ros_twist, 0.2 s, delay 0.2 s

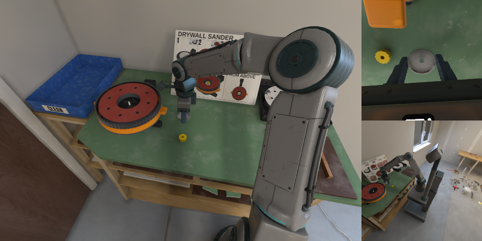R 507 219 54, 0 0 -100, 100 9 0, 53. Base. Head 8 48. Camera 1 161 592, 66 9 -75, 14 -99 0

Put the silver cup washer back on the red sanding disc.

twist: {linear: {x: -0.013, y: 0.102, z: 0.209}, angular: {x: 0.00, y: 0.00, z: 0.00}}
gripper: {position: 0.043}
cmd_vel: {linear: {x: 0.000, y: 0.000}, angular: {z: 0.00}}
head: {pan: 0.00, tilt: 0.00}
